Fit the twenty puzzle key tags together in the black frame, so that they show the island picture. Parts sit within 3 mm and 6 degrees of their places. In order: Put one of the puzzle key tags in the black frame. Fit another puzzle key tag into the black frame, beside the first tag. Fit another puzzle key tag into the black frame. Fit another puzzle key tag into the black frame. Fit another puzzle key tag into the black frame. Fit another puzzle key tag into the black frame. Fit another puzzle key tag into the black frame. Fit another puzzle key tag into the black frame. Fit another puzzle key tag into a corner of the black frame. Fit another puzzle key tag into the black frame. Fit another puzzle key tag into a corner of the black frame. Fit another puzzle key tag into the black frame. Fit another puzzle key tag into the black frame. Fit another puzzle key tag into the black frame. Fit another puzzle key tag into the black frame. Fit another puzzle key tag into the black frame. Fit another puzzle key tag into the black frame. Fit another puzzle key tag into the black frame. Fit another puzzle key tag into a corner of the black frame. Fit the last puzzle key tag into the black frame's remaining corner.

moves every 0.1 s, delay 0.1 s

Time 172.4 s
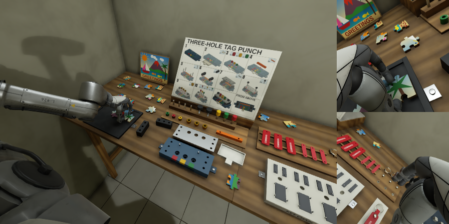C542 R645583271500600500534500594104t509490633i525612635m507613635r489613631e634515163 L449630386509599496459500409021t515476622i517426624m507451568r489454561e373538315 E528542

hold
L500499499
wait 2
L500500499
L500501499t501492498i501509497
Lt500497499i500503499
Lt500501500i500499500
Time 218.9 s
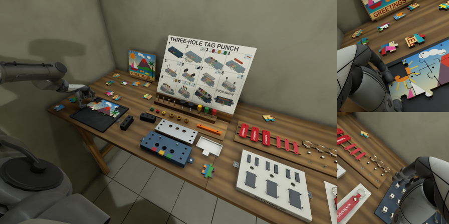C542 R645583271500600500534500594104t509490633i525612635m507613635r489613631e634515162 L392631414519598492460500408022t515476622i518425624m507451568r489453561e377540321 E528542

Lt500501500m500502508r500501506
L500498499m500501507r500501505
L500495499m500500505r500502505
L500491499t500501500i500499500
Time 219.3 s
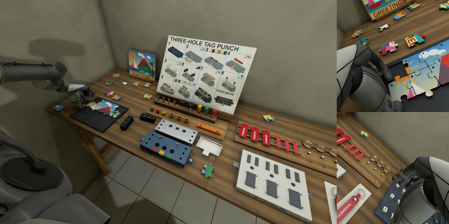C542 R645583271500600500534500594104t509490633i525612635m507613635r489613631e634515162 L392631414519598492460500408025t515478622i517421624m507453577r489455568e377540320 E528542

L500485499t500504500i500496500r500501502
L500481499m500500501
L500482499r500500501
L500486498
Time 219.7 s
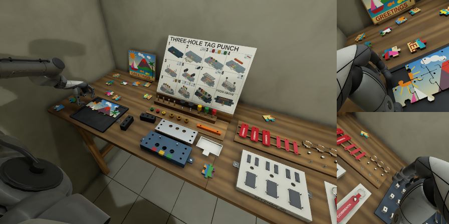C542 R645583271500600500534500594104t509490633i525612635m507613635r489613631e634515162 L392626414518598492460500408029t514481622i517418624m507453580r489457571e376537319 E528542

L500492499
hold
hold
hold
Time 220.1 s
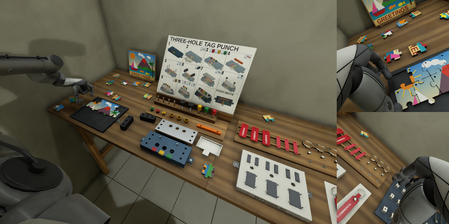C542 R645583271500600500534500594104t509490633i525612635m507613635r489613631e634515163 L391623414518598492460500408031t514482622i517417624m507453580r489456571e376536318 E528542

B500501499
B497506493
B492517481
B486530467
B481542455
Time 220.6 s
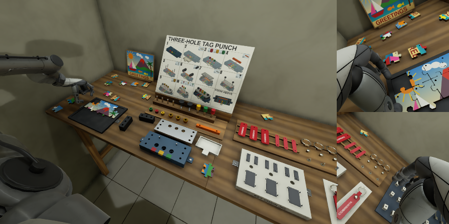C542 R645584271500600500534500594104t509490633i525612635m507613635r489613631e631515161 L391623414518598492460500408031t514482622i517417624m507453580r489456571e374536319 E528542

L495502499500500499500 B478550445
B476556439
B475559435
B475559436
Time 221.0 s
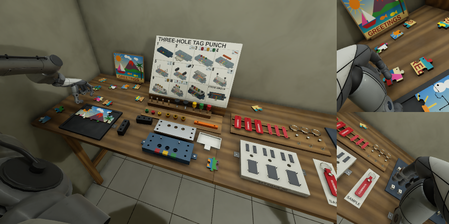C542 R645583271500600500534500594104t509490633i525612635m507613635r489613631e634515163 L391623414519598492460500408031t514482622i517417624m507453580r489456571e376536319 E528542

L501499500 B476555439
B479548447
B483539457
B487528469
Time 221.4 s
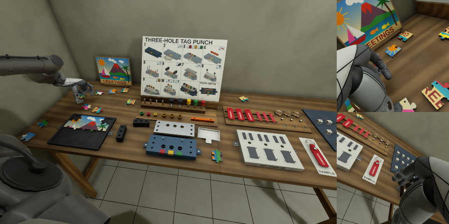C542 R645583271500600500534500594104t509490633i525612635m507613635r489613631e631515160 L392623415519598492460500408031t514482622i517417624m507453580r489456571e376536321 E528542

B492515482
hold
hold
hold
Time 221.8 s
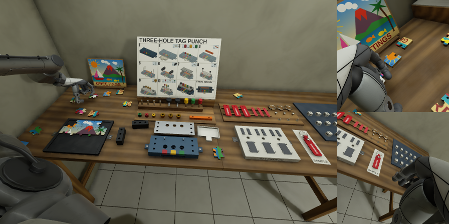C542 R646583271500600500534500594104t509490633i525612635m507613635r489613631e635515162 L392623414519598492460500408031t514482622i517417624m507453580r489456571e377535318 E528542

hold
hold
hold
hold
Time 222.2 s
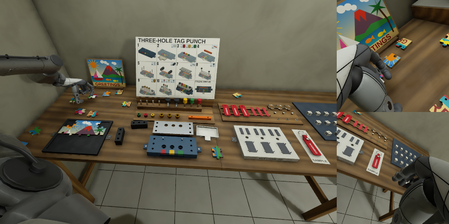C542 R645583271500600500534500594104t509490633i525612635m507613635r489613631e634515162 L392623414519598492460500408031t514482622i517417624m507453580r489456571e376536318 E528542

hold
hold
hold
L505501512501491504500
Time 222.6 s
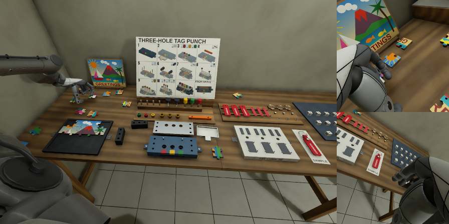C542 R645583271500600500534500594104t509490633i525612635m507613635r489613631e634515163 L392623414519598492460500408031t514482622i517417624m507453580r489456571e376536318 E528542

L510502526502482508500
L516501533503479510500
L518500534503479510500
L518500532503481509500
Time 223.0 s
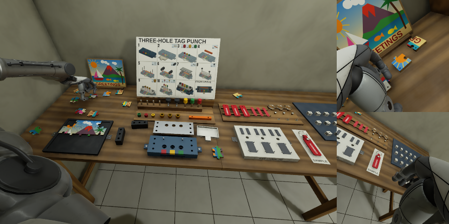C542 R645583271500600500534500594104t509490633i525612635m507613635r489613631e634515163 L394624423511599496479498402031t514482622i517417624m507453580r489456571e378536321 E528542

L515500527502483508500
L509500519502487506500
L505499510
L501499502501498501500
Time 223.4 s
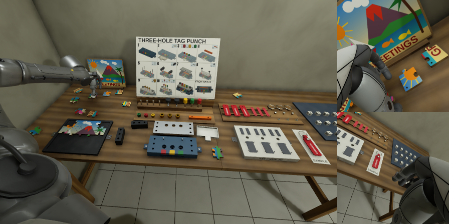C542 R645583271500600500534500594104t509490633i525612635m507613635r489613631e634515162 L400624435501600499503499400031t514482622i517417624m507453580r489456571e383541328 E528542

hold
hold
hold
L506507507
